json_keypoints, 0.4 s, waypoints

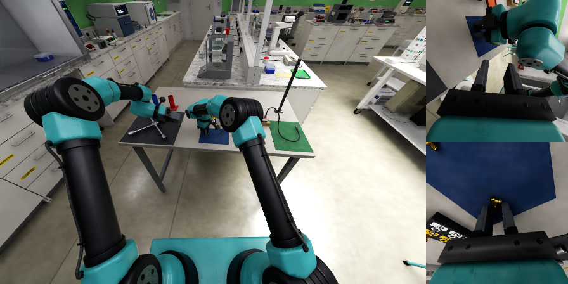R 739 41 854, 1 2 -100, -87 50 0, 22. L 687 192 1003, 10 -88 -47, -39 -47 79, 32. Camera 49 -1 1500, 68 -1 -74, -2 -100 0
{"right": {"points": [737.6, 38.5, 974.4, 757.0, 30.9, 854.5, 721.0, 51.6, 854.5]}, "left": {"points": [674.9, 297.0, 1058.6, 677.2, 179.5, 1023.3, 697.3, 203.7, 982.2]}}

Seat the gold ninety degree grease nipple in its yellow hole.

{"right": {"points": [737.7, 38.5, 973.3, 747.6, 36.5, 853.3, 730.2, 46.4, 853.4]}, "left": {"points": [675.6, 298.1, 1059.5, 677.9, 180.5, 1024.2, 698.0, 204.7, 983.1]}}
